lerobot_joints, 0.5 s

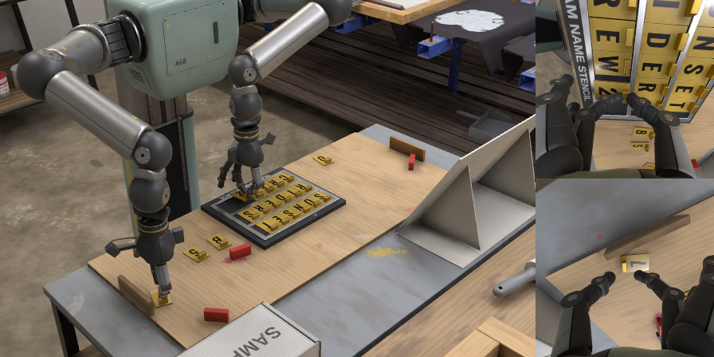R joints 111 51 -132 81 -69 19 -43, 552 -443 67, -6 2 -100, -94 34 6, 26, tips 0 -23 145, 23 102 129, 0 21 146, -23 101 131. L joints 103 0 -109 106 -65 6 15, 399 -75 66, 1 -5 -100, 100 -1 1, 3, tips 0 11 144, 23 -78 145, 0 -9 146, -23 -77 145. Torso joints 754. Base. Camera 1558 -1018 987, -65 57 -51, 67 74 -3
{"right_j1.pos": 111.2, "right_j2.pos": 51.0, "right_j3.pos": -132.3, "right_j4.pos": 80.9, "right_j5.pos": -69.2, "right_j6.pos": 19.3, "right_j7.pos": -42.6, "right_grip.pos": 21, "right_thumb_x.pos": 0.0, "right_thumb_y.pos": -22.8, "right_thumb_z.pos": 144.9, "right_index_x.pos": 23.0, "right_index_y.pos": 102.4, "right_index_z.pos": 128.9, "right_middle_x.pos": 0.0, "right_middle_y.pos": 21.2, "right_middle_z.pos": 146.3, "right_ring_x.pos": -23.0, "right_ring_y.pos": 101.0, "right_ring_z.pos": 130.7, "left_j1.pos": 103.2, "left_j2.pos": 0.1, "left_j3.pos": -109.4, "left_j4.pos": 106.4, "left_j5.pos": -65.3, "left_j6.pos": 5.9, "left_j7.pos": 15.4, "left_grip.pos": 2, "left_thumb_x.pos": 0.0, "left_thumb_y.pos": 11.1, "left_thumb_z.pos": 144.2, "left_index_x.pos": 23.0, "left_index_y.pos": -77.8, "left_index_z.pos": 144.8, "left_middle_x.pos": 0.0, "left_middle_y.pos": -9.1, "left_middle_z.pos": 146.0, "left_ring_x.pos": -23.0, "left_ring_y.pos": -77.1, "left_ring_z.pos": 145.3, "t1.pos": 754.5, "forward.pos": 0.0, "left.pos": 0.0, "turn_left.pos": 0.0}

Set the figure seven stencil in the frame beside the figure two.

{"right_j1.pos": 108.2, "right_j2.pos": 51.8, "right_j3.pos": -129.4, "right_j4.pos": 80.2, "right_j5.pos": -69.7, "right_j6.pos": 17.2, "right_j7.pos": -43.3, "right_grip.pos": 21, "right_thumb_x.pos": 0.0, "right_thumb_y.pos": -22.9, "right_thumb_z.pos": 145.4, "right_index_x.pos": 23.0, "right_index_y.pos": 102.5, "right_index_z.pos": 128.8, "right_middle_x.pos": 0.0, "right_middle_y.pos": 21.4, "right_middle_z.pos": 146.2, "right_ring_x.pos": -23.0, "right_ring_y.pos": 103.1, "right_ring_z.pos": 129.4, "left_j1.pos": 103.4, "left_j2.pos": 0.1, "left_j3.pos": -109.3, "left_j4.pos": 106.5, "left_j5.pos": -65.4, "left_j6.pos": 6.1, "left_j7.pos": 15.5, "left_grip.pos": 0, "left_thumb_x.pos": 0.0, "left_thumb_y.pos": -7.8, "left_thumb_z.pos": 133.8, "left_index_x.pos": 23.0, "left_index_y.pos": -77.4, "left_index_z.pos": 145.0, "left_middle_x.pos": 0.0, "left_middle_y.pos": 19.2, "left_middle_z.pos": 128.4, "left_ring_x.pos": -23.0, "left_ring_y.pos": -77.1, "left_ring_z.pos": 145.2, "t1.pos": 753.3, "forward.pos": 0.0, "left.pos": 0.0, "turn_left.pos": 0.0}
